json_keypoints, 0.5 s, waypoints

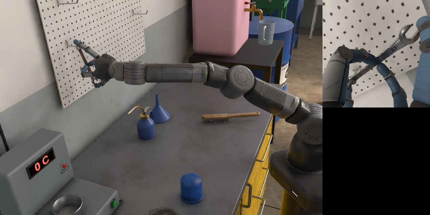R 756 -391 1246, 53 -84 -9, 81 54 -22, 8, tips 0 -11 134, 93 0 143, 0 12 133, -100 2 141. Camera 842 826 1694, -25 -84 -48, -94 32 -7
{"arm": {"points": [691.9, -290.5, 1257.2, 744.8, -398.9, 1249.3, 767.2, -384.0, 1243.3], "thumb": [0.0, -11.4, 133.5], "index": [92.8, -0.2, 143.4], "middle": [0.2, 12.2, 133.1], "ring": [-99.6, 2.0, 140.6]}}

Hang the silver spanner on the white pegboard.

{"arm": {"points": [691.5, -290.8, 1257.6, 738.5, -403.0, 1251.0, 772.9, -380.2, 1242.0], "thumb": [0.0, -21.1, 133.5], "index": [100.9, -0.2, 139.6], "middle": [0.2, 21.1, 133.0], "ring": [-105.0, 0.9, 137.4]}}
